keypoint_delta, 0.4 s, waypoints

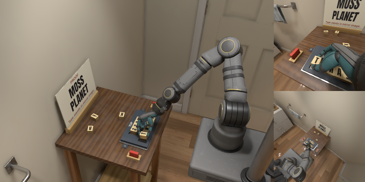R 37 970 822, -11 75 -65, -93 16 34, 16, tips 13 19 104, 12 58 105, 6 37 53. Base. Camera 1021, 0 66 75, 100 -1 0

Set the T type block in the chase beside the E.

R501506500483502505511497495t501517496i502484495m500500500 B500500500
